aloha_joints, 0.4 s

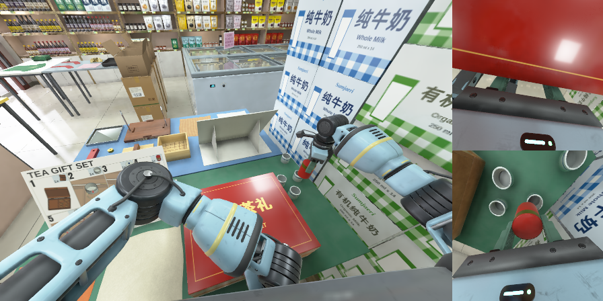R joints 79 46 -53 69 66 -93 -44, 573 -416 134, 1 1 -100, 87 -50 1, 53. L joints 97 -15 -115 102 71 -74 133, 223 -118 55, 4 1 -100, 17 -99 0, 61. Torso joints 459. Base. Head -6 42. Camera 164 -8 631, 74 -7 -67, -10 -100 0
[1.689, -0.261, -2.001, 1.788, 1.232, -1.300, 2.320, 0.56, 1.375, 0.803, -0.931, 1.212, 1.152, -1.627, -0.773, 0.48, 0.459, 0.000, 0.000, 0.000, -0.099, 0.740]

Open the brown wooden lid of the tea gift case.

[1.701, -0.253, -1.983, 1.802, 1.245, -1.308, 2.318, 0.50, 1.375, 0.804, -0.931, 1.212, 1.152, -1.628, -0.773, 0.43, 0.459, 0.000, 0.000, 0.000, -0.099, 0.740]
